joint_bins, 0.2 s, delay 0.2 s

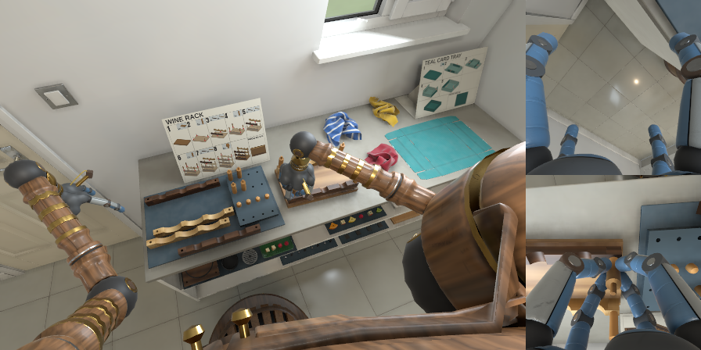R joints 76 49 -106 116 46 -95 2, 522 -284 109, 0 0 -100, 74 67 0, 14, tips 0 -17 178, 18 0 178, 1 17 178, -16 0 178. L joints 17 22 8 91 -3 -113 64, 638 480 125, 0 0 -100, 0 -100 0, 195, tips 0 110 179, 110 0 179, 0 -110 179, -110 0 179. Torso joints 550. Base. Head -18 56. Camera 104 -22 942, 53 -17 -83, -30 -95 0

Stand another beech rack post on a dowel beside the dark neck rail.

128 127 127 126 127 130 127 0 128 128 128 128 128 128 128 128 128 128 128 128 128 128 128 128 128 128 128 255 128 128 128 128 128 128 128 128 128 128 128 128 128 128 128 128 128 128
